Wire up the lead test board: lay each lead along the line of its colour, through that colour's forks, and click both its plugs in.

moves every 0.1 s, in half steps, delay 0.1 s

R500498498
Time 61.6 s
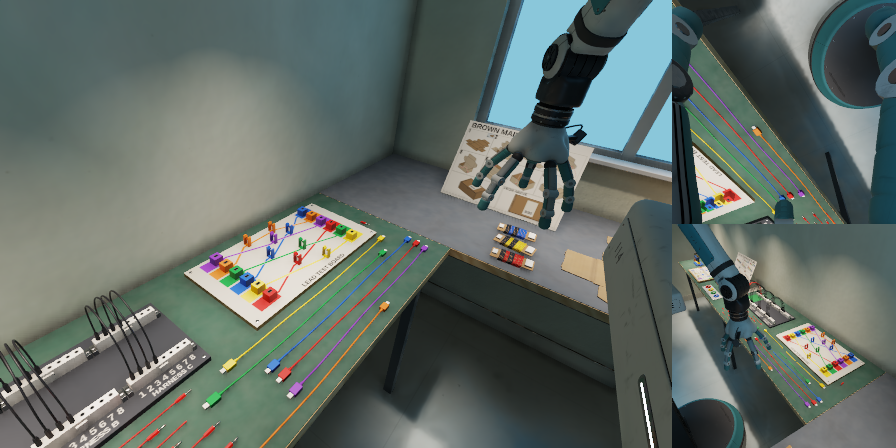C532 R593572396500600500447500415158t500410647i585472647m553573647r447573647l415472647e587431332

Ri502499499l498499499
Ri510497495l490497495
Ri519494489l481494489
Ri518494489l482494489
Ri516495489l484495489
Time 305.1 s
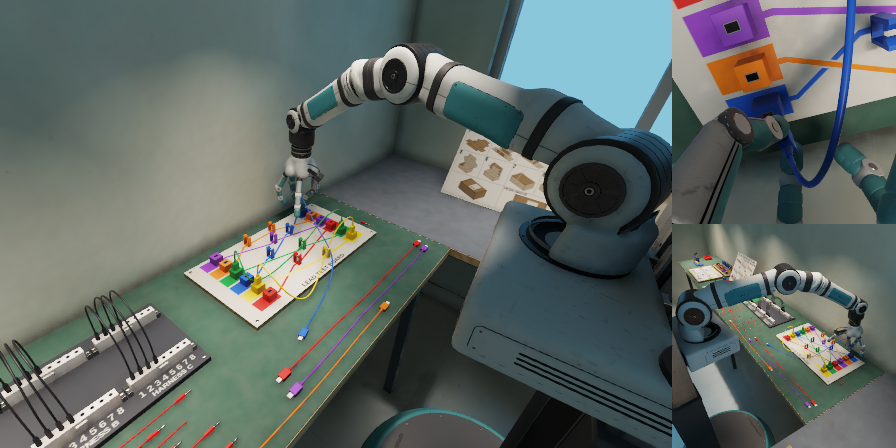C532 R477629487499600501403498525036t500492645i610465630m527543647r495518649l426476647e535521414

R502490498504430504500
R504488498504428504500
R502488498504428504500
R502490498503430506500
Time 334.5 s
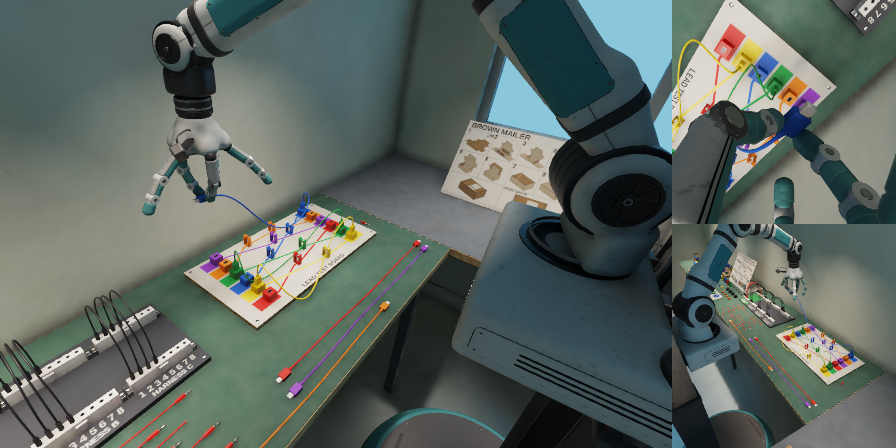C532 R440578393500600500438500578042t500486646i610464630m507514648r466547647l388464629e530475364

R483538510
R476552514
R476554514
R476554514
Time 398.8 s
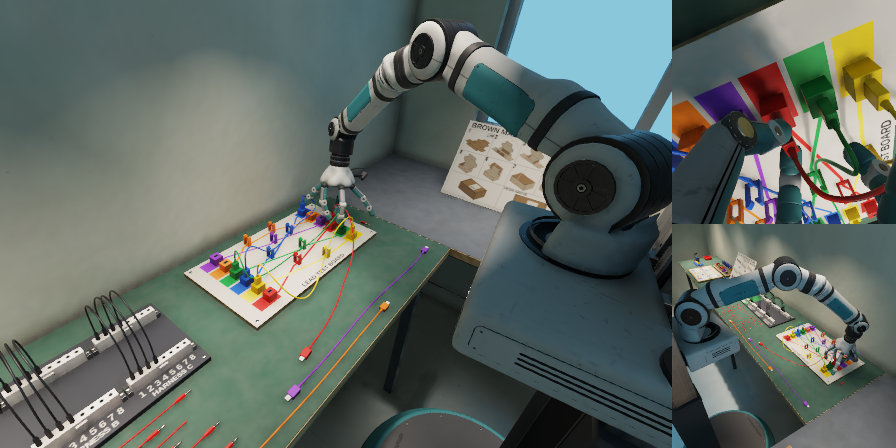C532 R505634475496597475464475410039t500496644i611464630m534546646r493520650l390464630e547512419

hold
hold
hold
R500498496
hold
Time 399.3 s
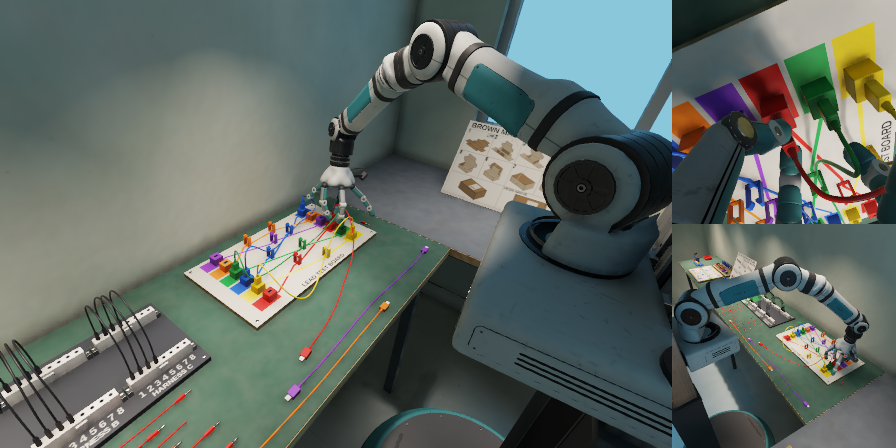C532 R505634475496597475464475410039t500496644i611464630m534546646r493520650l390464630e547512420

R498498496
hold
hold
R500500496
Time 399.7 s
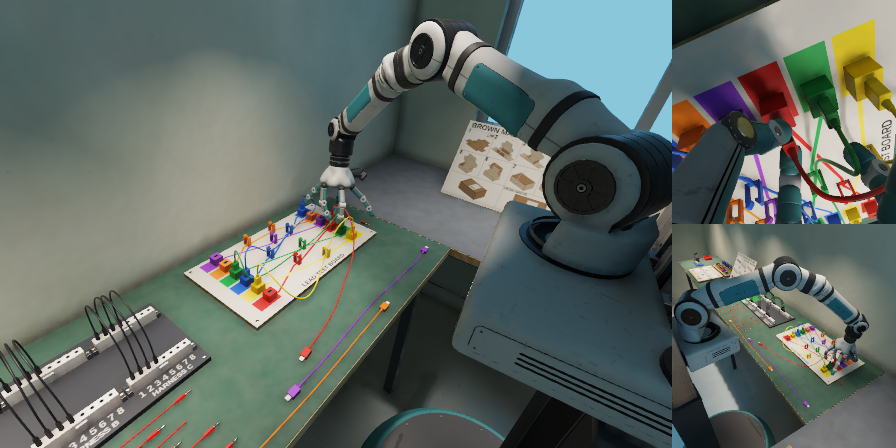C532 R505634475496597475464475410039t500496644i611464630m534546646r493520650l390464630e547512419

R500502496
hold
hold
hold
R502502498
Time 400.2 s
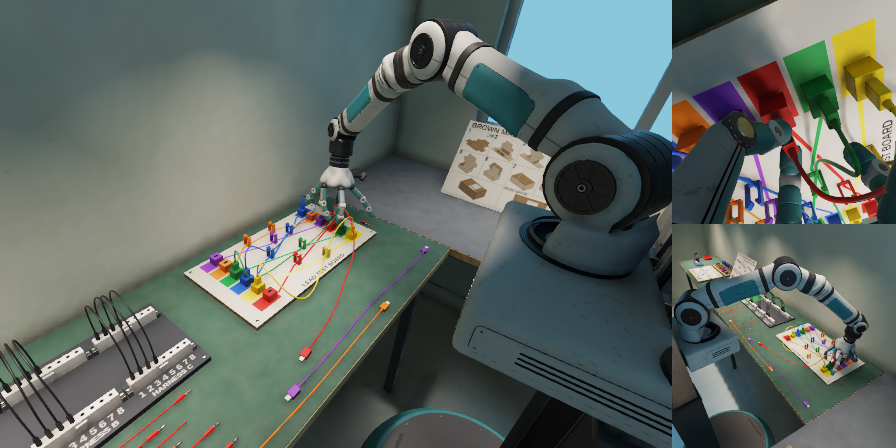C532 R504634475496597475463475410039t500496644i611464630m534546646r493520650l390464630e547512419

R502504498
R502504498
R502504500
R502504500
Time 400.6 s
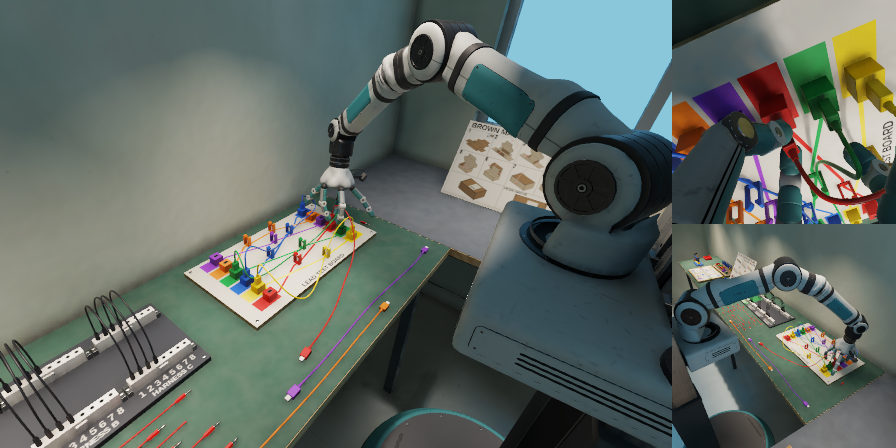C532 R505635475496597475464475410039t500497643i611464630m534546646r492521650l390464630e547512419

R502504500
hold
hold
R502504502
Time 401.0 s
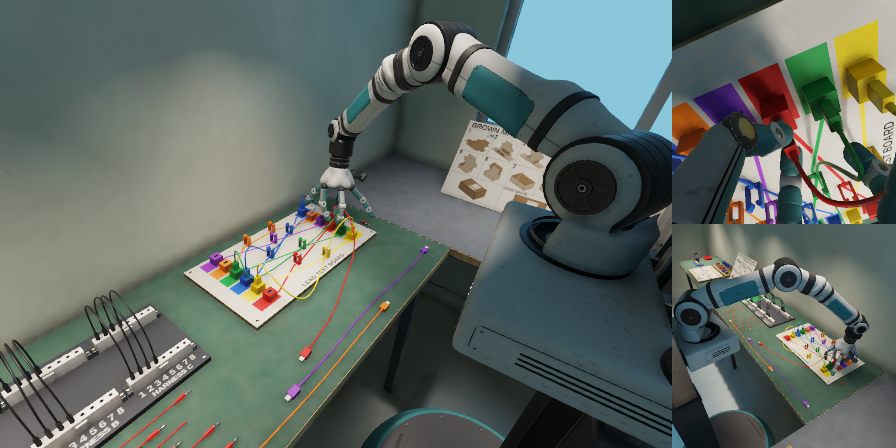C532 R504635475496597474464475410039t500497643i611464630m534546646r492521650l390464630e547513420

R502504504
R504504504
R506504505
hold
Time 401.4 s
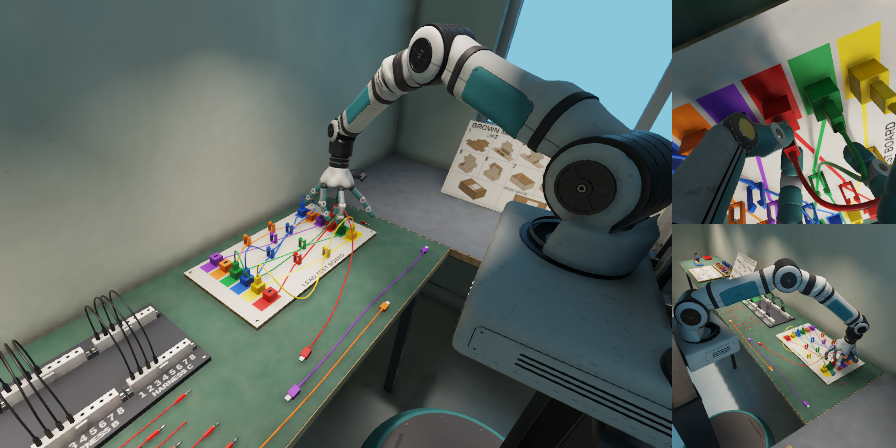C532 R504635475496597474464474410039t500498643i611464630m534546646r493522650l390464630e547514420

hold
hold
R502502500
R502500500
R502500500
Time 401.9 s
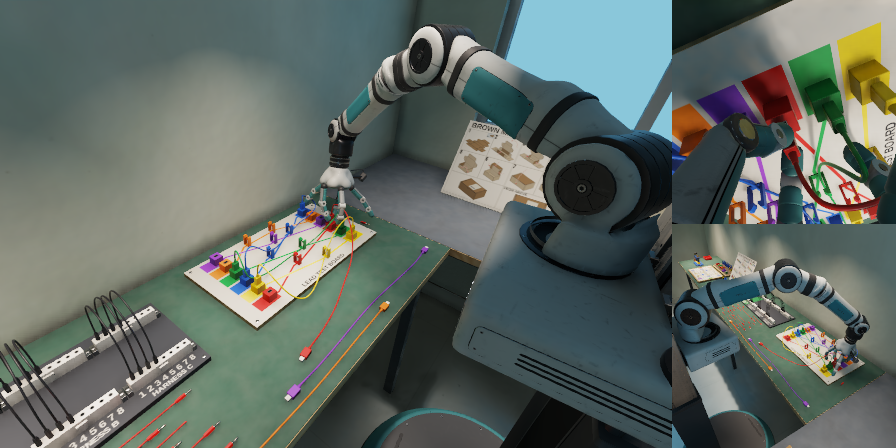C532 R504635475496596474464474410039t500498643i611464630m534546646r493522651l390464630e547514420

hold
hold
Rt500489501m493491501r496506501
Rt500490500m496495503r495505500
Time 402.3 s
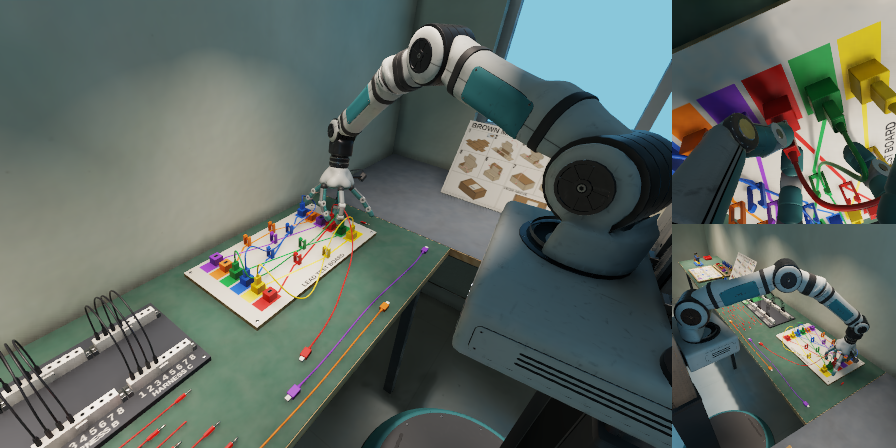C532 R504635475496597474464474410039t500498643i611464630m534546646r493522651l390464630e547514420

Rt500490500m496495503r494505500
Rt500489503m495493502r494504500
Rt500494504m494491501r494502499
Rt500498503m493490499
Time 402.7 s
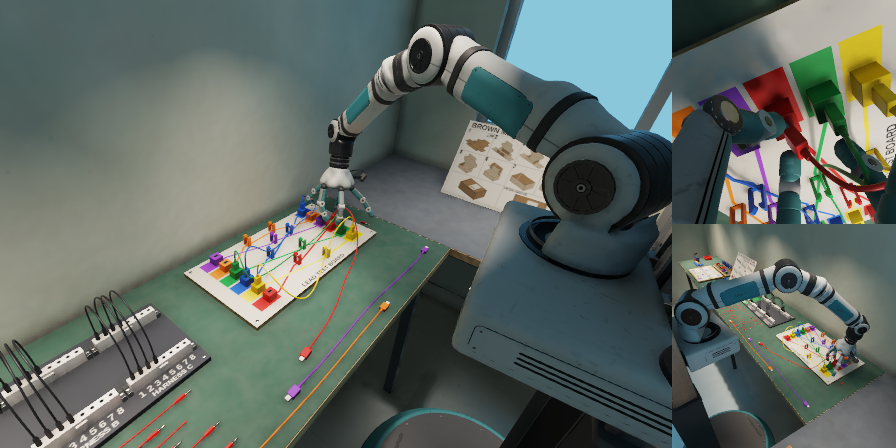C532 R505635476496597475464475410046t500486643i611464630m529540649r487526650l390464630e547514420

Rm493490499r496499498
Rm493490499r498498498
Rm493490498r499498497
Rm493490497r500499498
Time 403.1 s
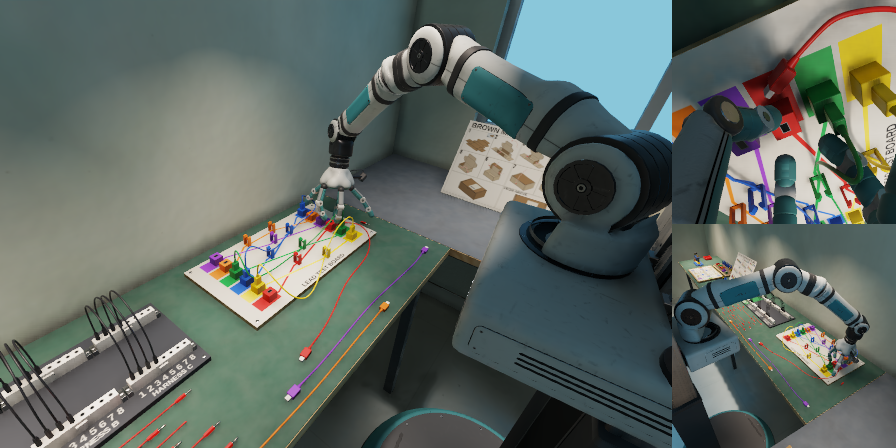C532 R504635476496597475464475410039t500484646i611464630m520528649r482526648l390464630e547514420

Rm495493498
hold
hold
hold
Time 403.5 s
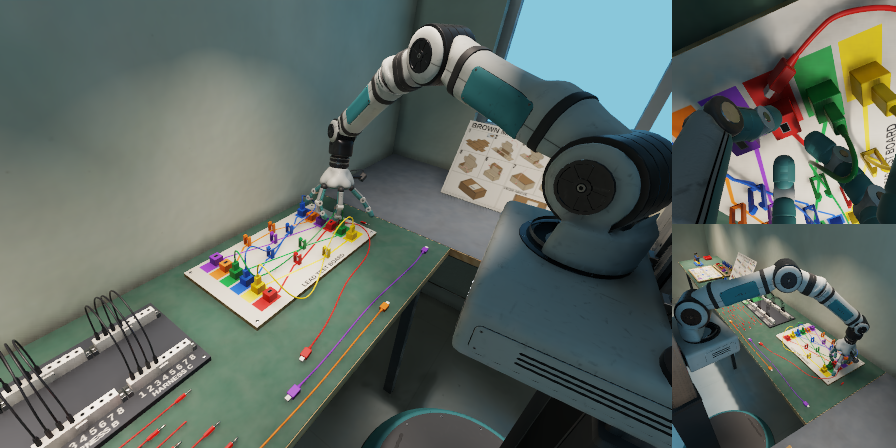C532 R504635476496597475464475410031t500484646i611464630m514519647r482525646l390464630e547514420

hold
hold
R500492498
R500488498504500500500
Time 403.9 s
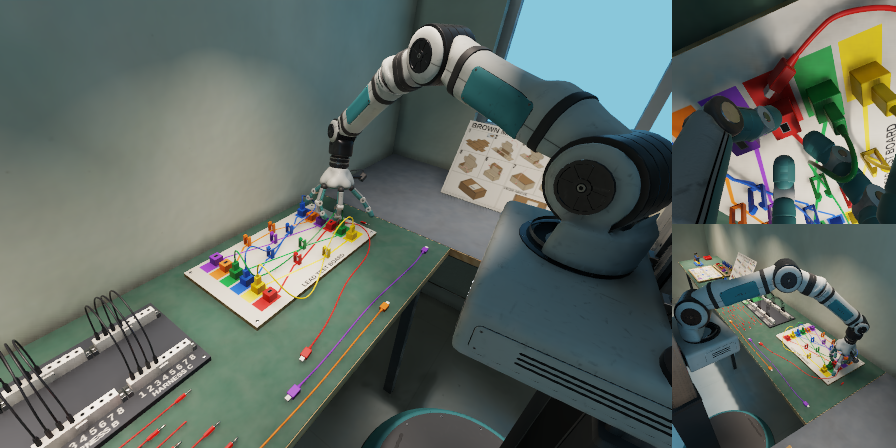C532 R504635476496597475464475410031t500484646i611464630m513519647r482525646l390464630e547514420

R497484492524498497500
R495480485545498493500
R492478483541498494500
R493480487
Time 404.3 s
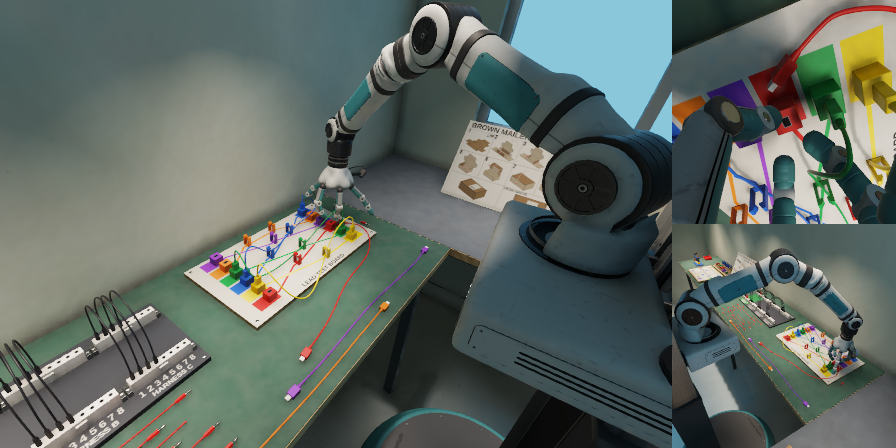C532 R504633475499600492464492407031t500484646i611464630m514518647r482525646l390464630e545503415

R497486494504500498500
hold
hold
hold
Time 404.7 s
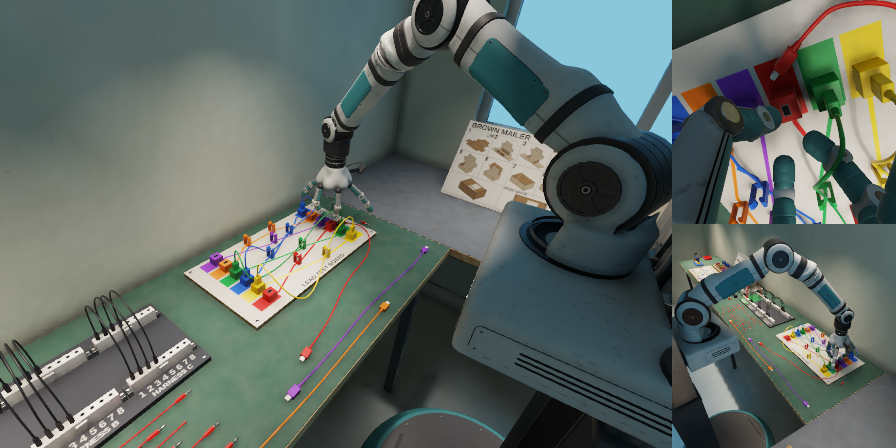C532 R503630474500600500464500407031t500484646i611464630m514518647r482525646l390464630e544498411

hold
hold
hold
hold
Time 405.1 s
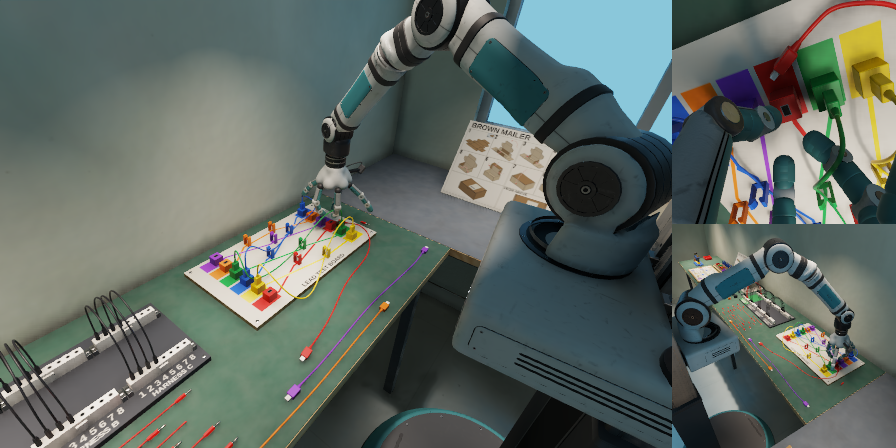C532 R503630474500600500464500407031t500484646i611464630m514518647r482525646l390464630e545498411

hold
hold
hold
hold
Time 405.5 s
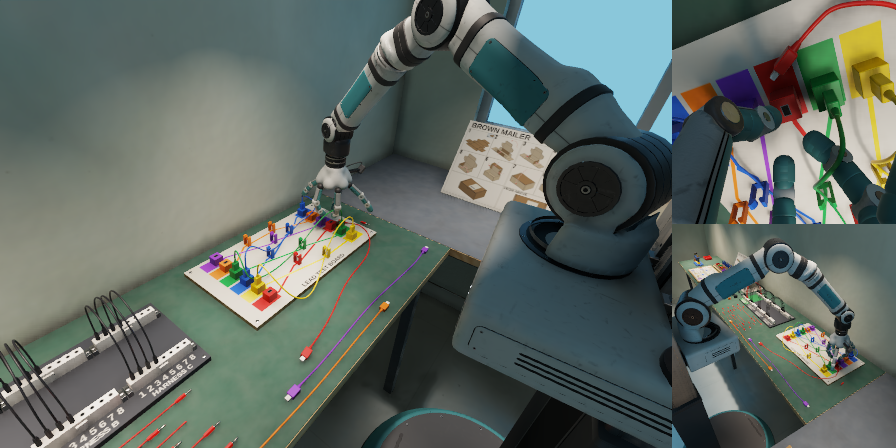C532 R503630474500600500464500407031t500484646i611464630m514518647r482525646l390464630e544498411

hold
hold
hold
hold
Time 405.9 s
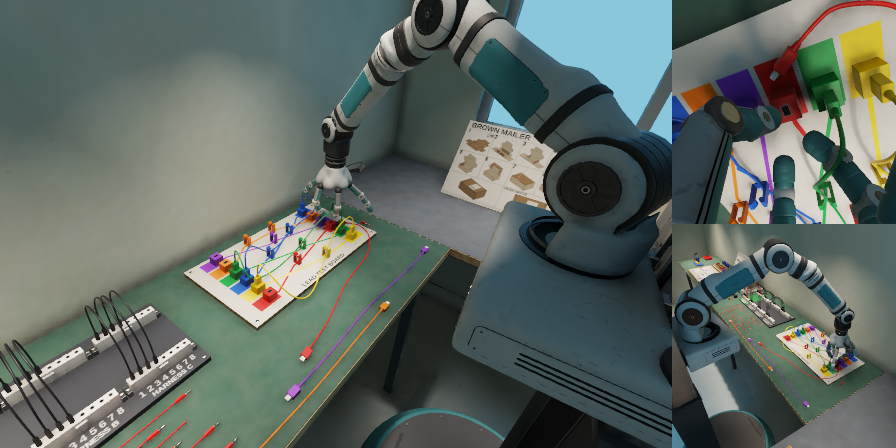C532 R503630474500600500464500407031t500484646i611464630m514518647r482525646l390464630e544498411

hold
hold
hold
hold
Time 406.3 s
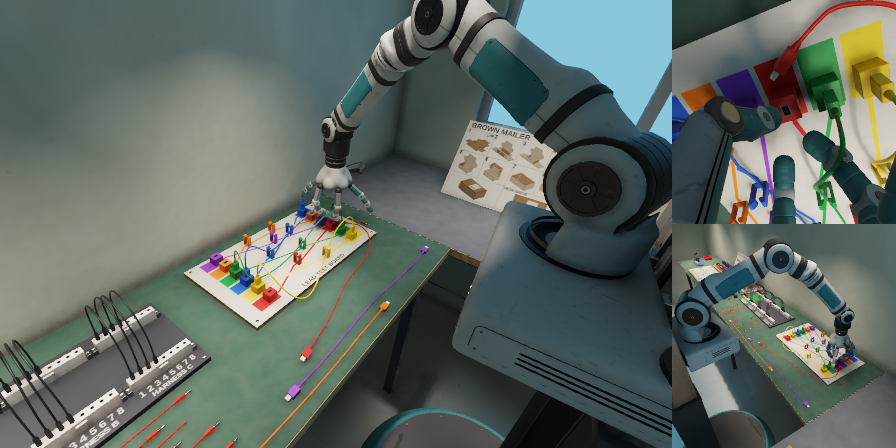C532 R503630474500600500464500407031t500484646i611464630m514518647r482525646l390464630e544498411

hold
hold
hold
hold
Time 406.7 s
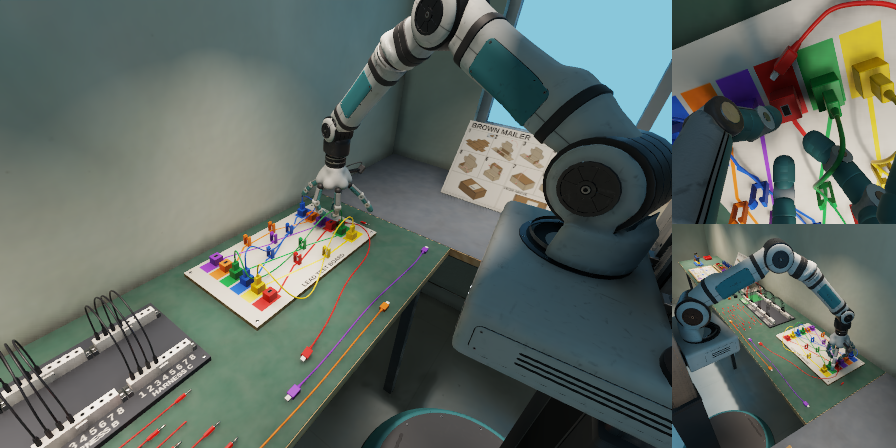C532 R503630474500600500464500407031t500484646i611464630m514518647r482525646l390464630e544498411

hold
hold
hold
hold
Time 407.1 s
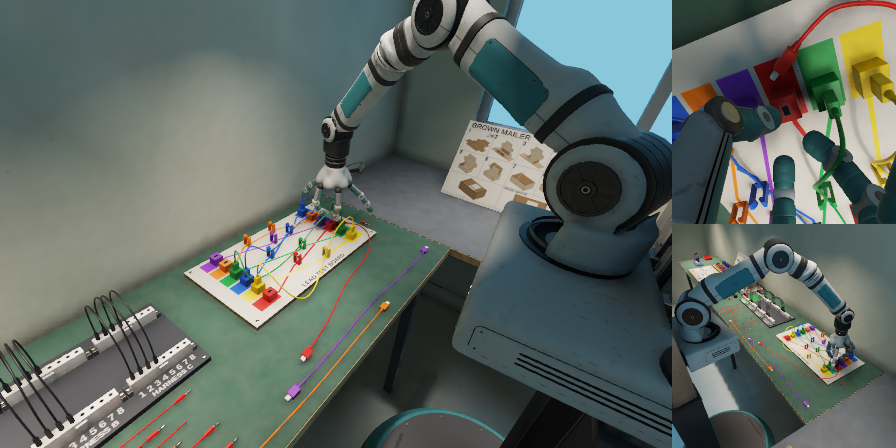C532 R503630474500600500464500407031t500484646i611464630m514518647r482525646l390464630e544498411

hold
hold
hold
hold
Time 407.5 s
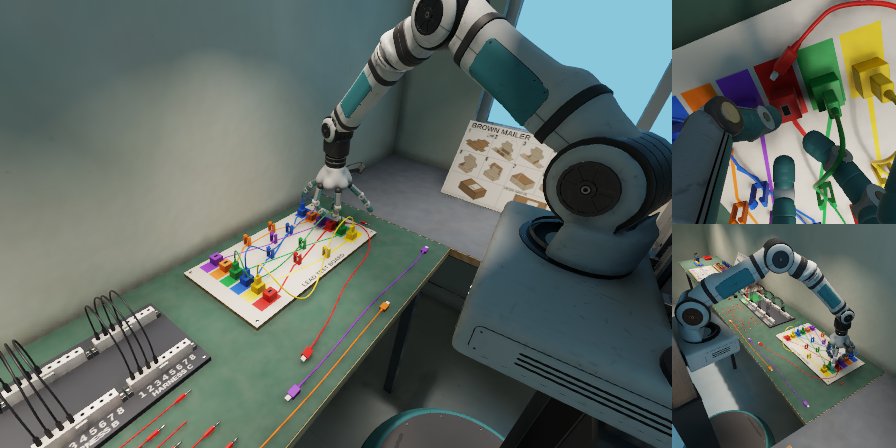C532 R503630474500600500464500407031t500484646i611464630m514518647r482525646l390464630e544498411

hold
hold
hold
hold
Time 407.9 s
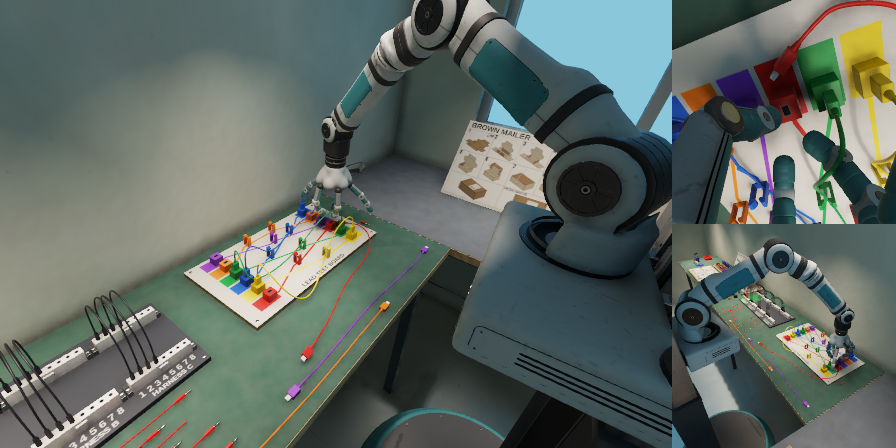C532 R503630474500600500464500407031t500484646i611464630m514518647r482525646l390464630e544498411

hold
hold
hold
hold
